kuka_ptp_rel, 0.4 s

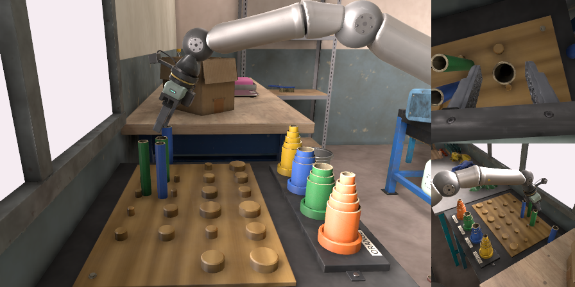R joints 8 57 -1 46 0 50 1, 831 -119 162, 45 -8 -89, -17 -99 0, 51. Torso joints 469. Base. Camera 723 696 363, -4 -95 -30, -100 4 0

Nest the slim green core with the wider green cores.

PTP_REL {A1 0.00, A2 1.24, A3 -0.01, A4 2.08, A5 0.01, A6 -3.35, A7 0.02}
